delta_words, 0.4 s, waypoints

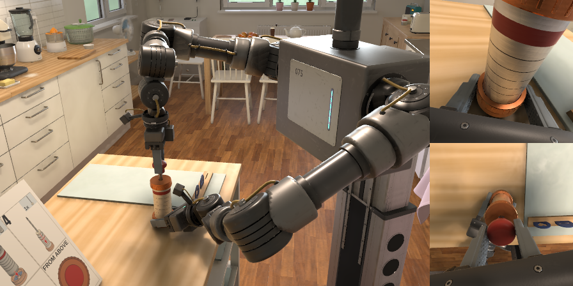R -164 511 1001, 0 100 0, 1 0 100, 38. L -164 680 1001, -72 43 55, 61 0 79, 65. Base. Camera 696, -1 41 91, 100 2 0

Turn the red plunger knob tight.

R down 3 cw 50 close 5 L up 1 tipaway 0 close 10
